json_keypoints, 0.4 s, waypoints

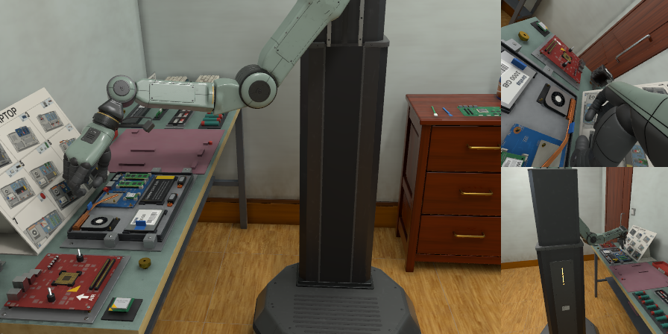R 392 -640 64, 1 -25 -97, 96 -28 9, 17, tips 22 31 128, 23 82 131, 8 52 90, -14 48 79. Base. Camera 1442 -106 618, -90 -11 -41, -11 99 -4
{"arm": {"points": [390.0, -610.5, 180.2, 373.9, -635.3, 62.5, 409.5, -645.7, 65.6], "thumb": [22.2, 30.5, 128.5], "index": [23.1, 81.9, 130.6], "middle": [8.2, 52.0, 89.7], "ring": [-13.6, 48.2, 79.2]}, "base": [0.0, 0.0, 0.000]}

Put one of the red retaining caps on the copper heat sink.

{"arm": {"points": [359.8, -615.3, 185.5, 342.1, -623.5, 65.7, 368.1, -650.0, 69.4], "thumb": [22.1, 30.5, 128.4], "index": [22.7, 81.9, 131.0], "middle": [8.2, 52.0, 89.0], "ring": [-13.6, 48.5, 78.6]}}
